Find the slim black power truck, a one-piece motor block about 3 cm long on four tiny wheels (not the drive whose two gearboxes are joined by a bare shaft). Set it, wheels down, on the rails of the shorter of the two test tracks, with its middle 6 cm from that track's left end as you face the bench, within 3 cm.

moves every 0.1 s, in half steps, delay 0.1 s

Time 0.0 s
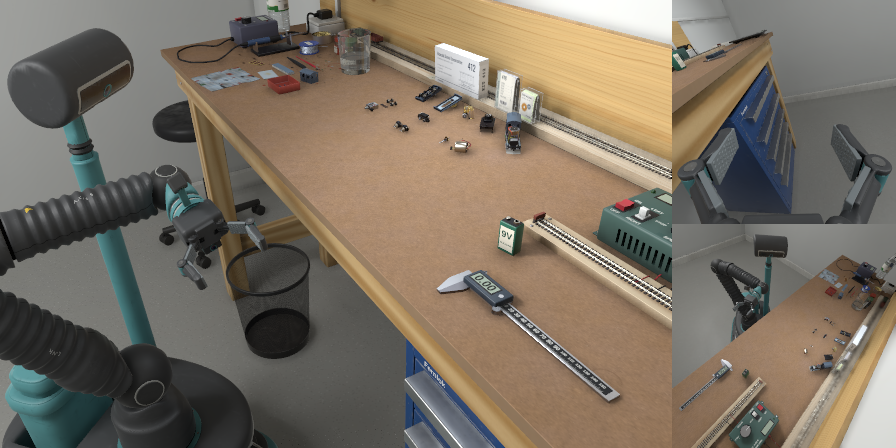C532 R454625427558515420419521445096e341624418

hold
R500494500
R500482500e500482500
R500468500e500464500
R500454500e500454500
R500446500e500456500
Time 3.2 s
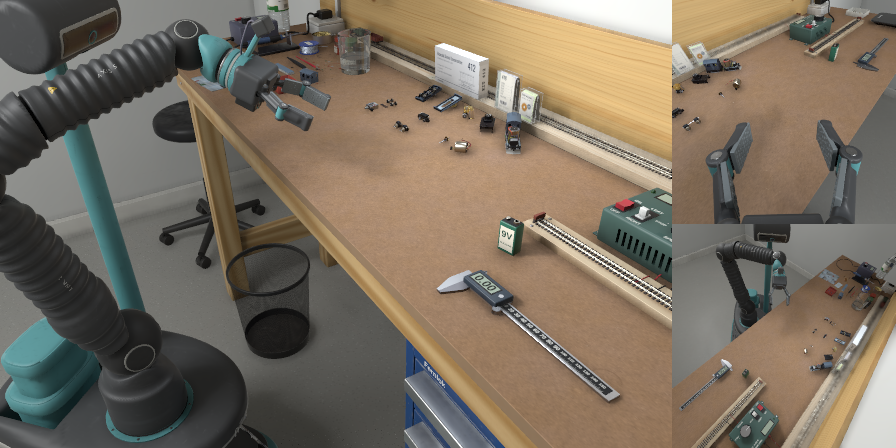C532 R490584476586545477474501404068e368586435

R565496592500464514485
R565498592500464514500
R565498592500466514492
R566500593500466514500
R563502591500464514500
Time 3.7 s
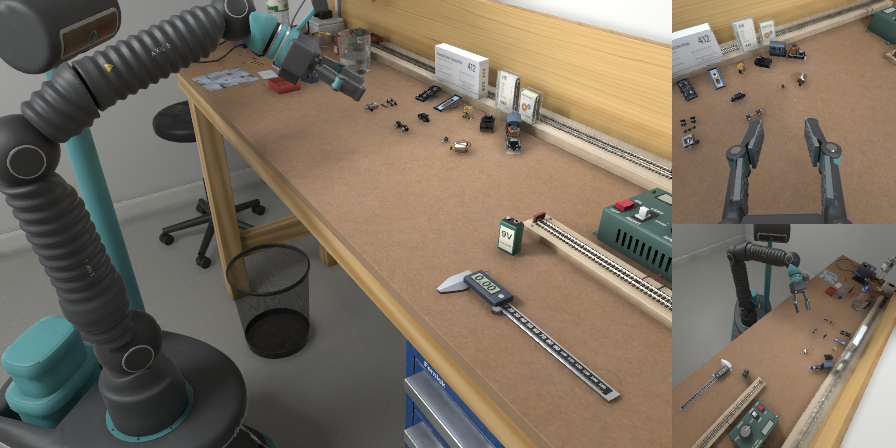C532 R507583501582557503505498400043e386582449

R557502579500468510500
R547502568501472508500
R536502553501478506500
R526502536501484506500
R512500518
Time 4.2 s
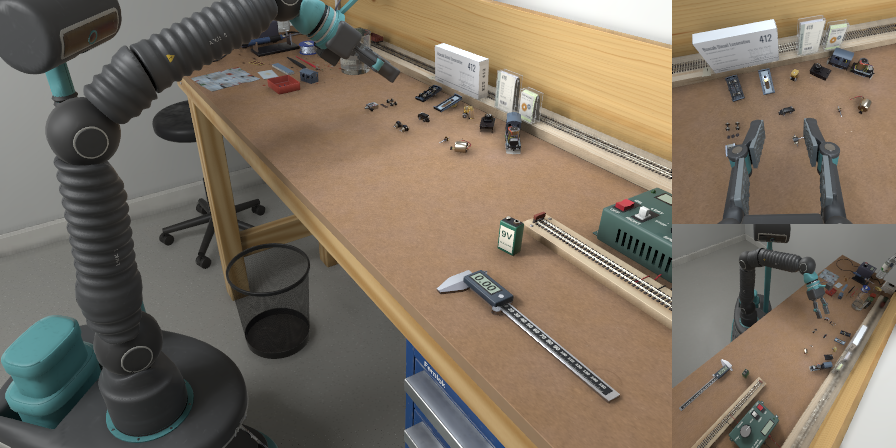C532 R519584519574564522529499404043e401583459

hold
hold
hold
R501500498
hold
hold
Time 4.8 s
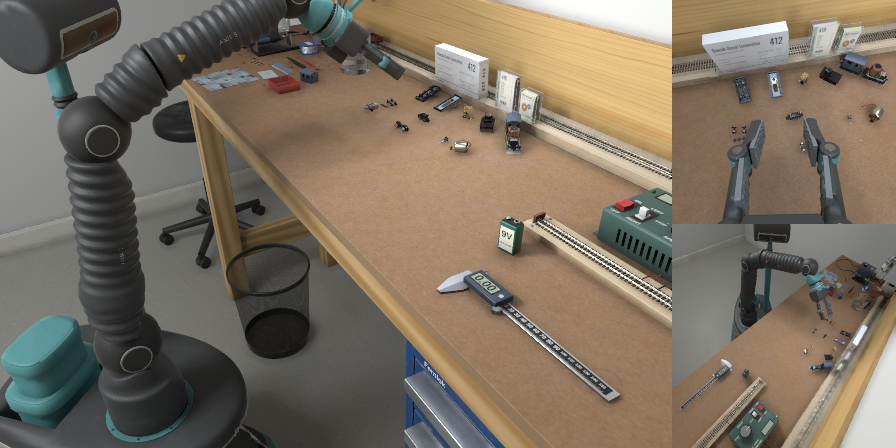C532 R520584521573565524531500405043e402583460

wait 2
R514514498
R528528498
R543546498500502500500
R547554499
R544556500500502500500
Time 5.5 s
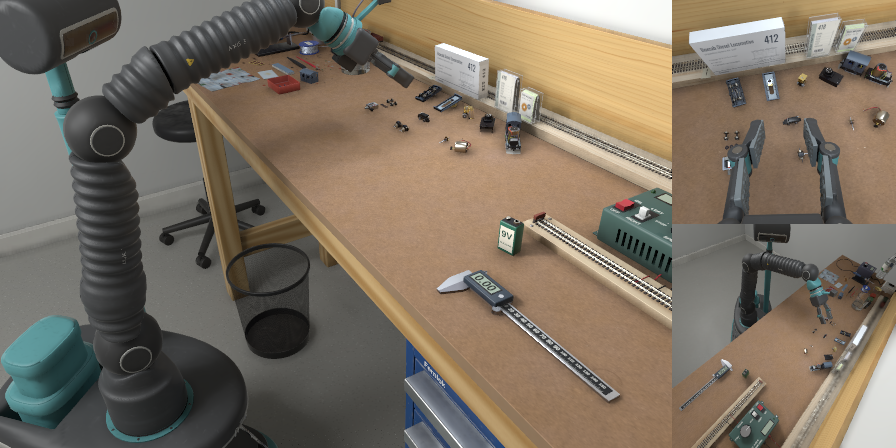C532 R527591520573564523530500405043e406583461

R534548500
R523536499
R514524500
R506510499
hold
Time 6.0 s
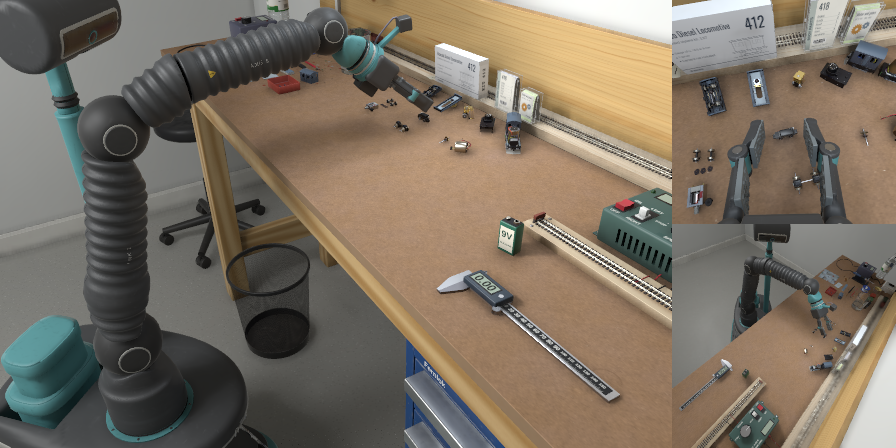C532 R534601520573565523530500405043e409584462

hold
hold
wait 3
R499498502
hold
hold
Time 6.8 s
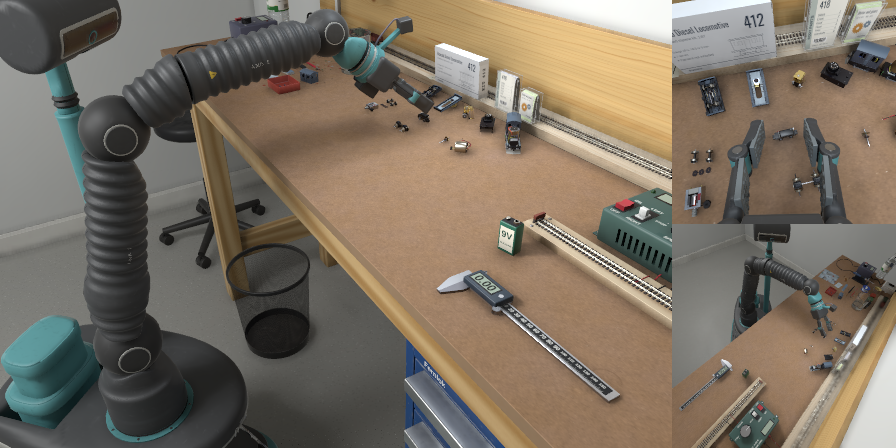C532 R534601520573564523530500405043e409584462

hold
R504506501
R507512500500498500500
R509516501
R506516502500498500500
R503518502
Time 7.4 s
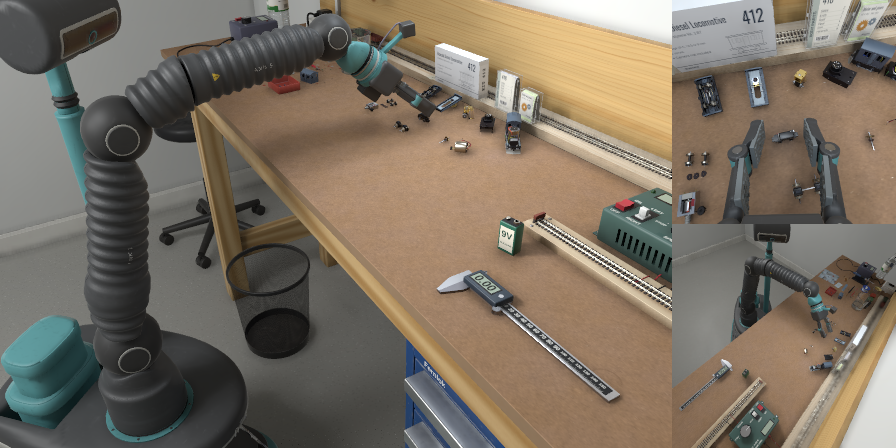C532 R535604521573565524531500405043e409584462

R500514500
R500510500
hold
hold
R500500500500500500486
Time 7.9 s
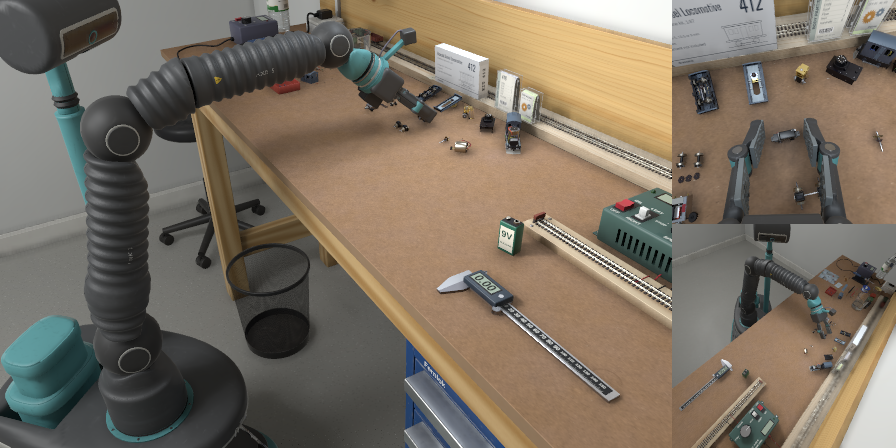C532 R536606521573565524531500405043e409584462

hold
hold
hold
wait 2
R498500499500500500497
hold
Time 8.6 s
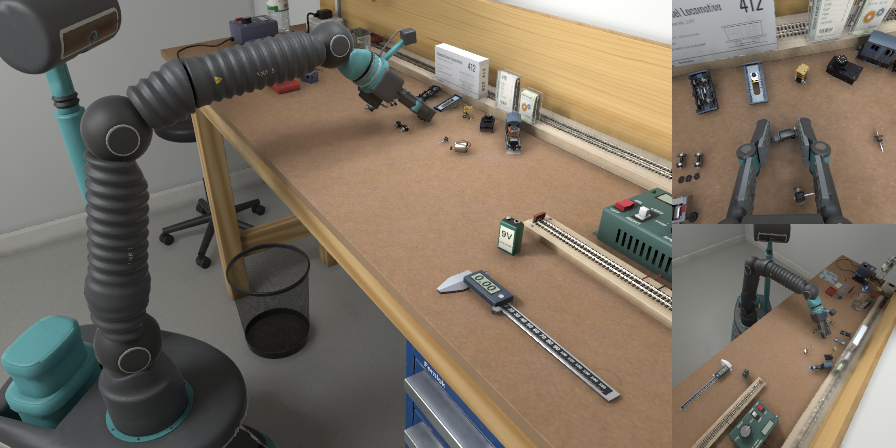C532 R536606521573565524531500405029e409584462

hold
hold
R501500498500500500515
hold
hold
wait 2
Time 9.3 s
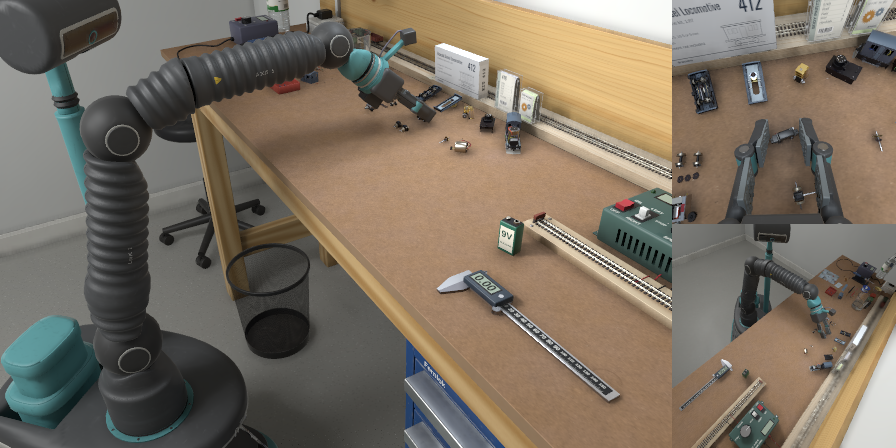C532 R536606521573565524531500405043e409584462

hold
R500492500
R500478500
R499474502501502496500
R499478502502504487500
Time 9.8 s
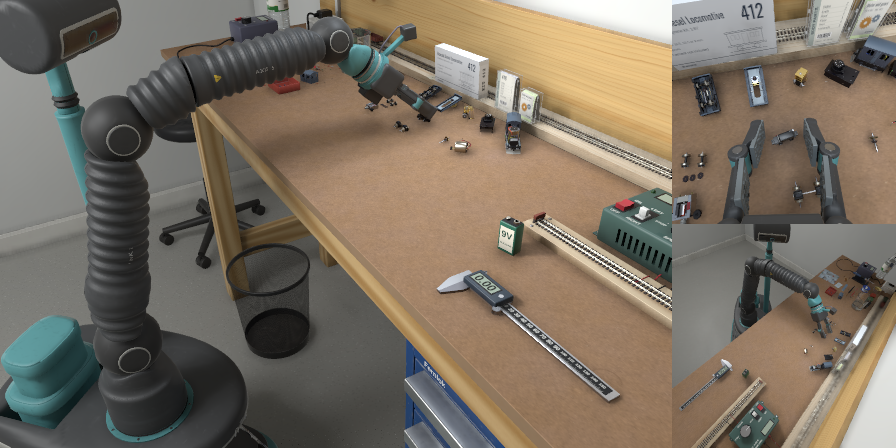C532 R536603521573564524531500405043e409584462

R500482503505506476500
R502482504506508467500
R504480508508506464500
R507476507511502464500
R507474507511496464500
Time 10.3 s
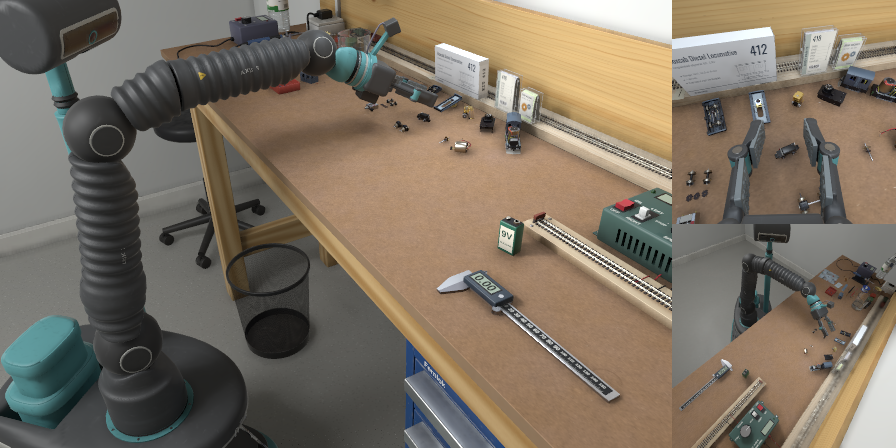C532 R537597522589540523526498403043e403583460

R508474506513492465500
R508474506512486469500
R508476503510482475500
R506484502507482483500
R503492500503484492500
